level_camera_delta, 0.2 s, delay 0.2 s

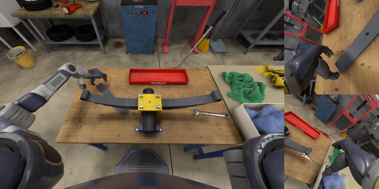R 440 216 230, 0 100 0, 0 0 100, 96, tips 15 -12 123, 21 106 124, 4 106 125, -13 107 122, -28 104 102. L -312 599 515, -11 97 24, -86 3 -51, 66, tips 15 -4 123, 24 -85 125, 6 -84 125, -10 -40 66, -21 -39 60. Base. Head 0 56. Camera 644, 0 83 56, 100 0 0

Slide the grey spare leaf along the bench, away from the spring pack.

R500500500 L490495495481480487501t500499501i500498500m500497500r500500500l500500500 B500500500
